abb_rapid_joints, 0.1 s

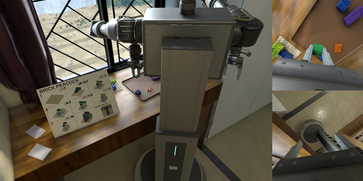R joints 103 -21 136 140 46 -1 -128, 251 -314 216, -35 1 -94, -87 -37 33, 110. L joints 70 46 -104 115 -69 -25 -40, 386 294 96, 0 0 -100, -30 -95 0, 31. Torso joints 842. Base. Camera -810 65 924, 77 15 -63, 15 -99 -5
T_ROB_R: MoveAbsJ [103.2,-20.5,135.8,140.1,46.4,-0.9,-128.0], vmax, fine, tool0;
T_ROB_R: g_MoveTo 110.0;
T_ROB_L: MoveAbsJ [70.0,45.7,-104.1,115.5,-69.4,-24.6,-40.3], vmax, fine, tool0;
T_ROB_L: g_MoveTo 30.7;
Set_torso [841.8];
Set_base [0.0,0.0,0.0];

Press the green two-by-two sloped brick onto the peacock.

T_ROB_L: MoveAbsJ [69.1,50.9,-103.3,116.3,-68.3,-24.6,-35.4], vmax, fine, tool0;
T_ROB_L: g_MoveTo 0.1;
